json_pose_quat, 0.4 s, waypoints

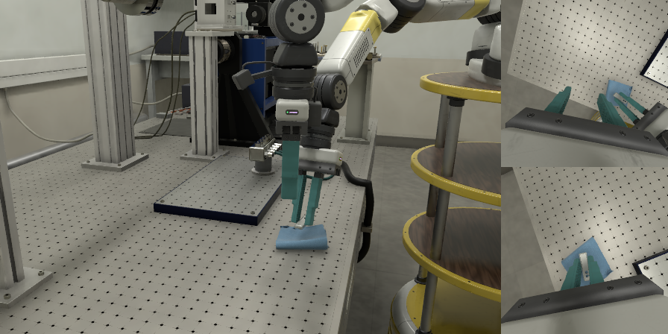R 513 479 30, 6 35 -93, 99 -17 0, 17. L 513 623 151, 0 0 -100, 20 -98 0, 60. Camera 371 1317 395, 28 -92 -29, -96 -29 1
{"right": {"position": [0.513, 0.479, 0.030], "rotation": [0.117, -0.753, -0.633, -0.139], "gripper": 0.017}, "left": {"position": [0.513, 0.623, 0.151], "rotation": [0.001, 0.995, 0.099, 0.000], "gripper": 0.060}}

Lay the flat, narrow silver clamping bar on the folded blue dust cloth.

{"right": {"position": [0.514, 0.479, 0.025], "rotation": [0.117, -0.753, -0.633, -0.138], "gripper": 0.000}, "left": {"position": [0.513, 0.624, 0.151]}}
